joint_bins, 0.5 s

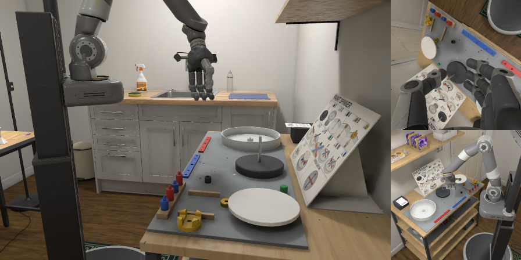R joints 11 12 5 129 -61 57 -74, 449 -192 283, -5 -52 -85, 4 85 -52, 42, tips 0 -33 176, 30 31 178, 0 31 178, -30 31 178. Torso joints 894. Base. Camera 33 -1181 416, 34 91 -25, 93 -36 -2

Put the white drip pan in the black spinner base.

111 139 112 120 163 107 227 70 128 128 128 128 128 128 128 128 128 128 128 128 129 128 128 128
